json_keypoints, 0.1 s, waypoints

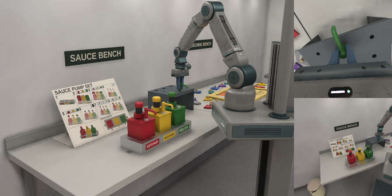R 320 -394 180, 0 0 -100, 82 58 0, 16. Base. Camera 508 1374 564, 1 -97 -25, -100 -1 -1
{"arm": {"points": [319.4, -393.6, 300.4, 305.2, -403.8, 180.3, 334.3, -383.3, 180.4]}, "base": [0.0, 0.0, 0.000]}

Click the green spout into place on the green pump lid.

{"arm": {"points": [318.9, -389.8, 322.9, 310.4, -395.6, 203.0, 326.6, -383.9, 202.9]}, "base": [0.0, 0.0, 0.001]}
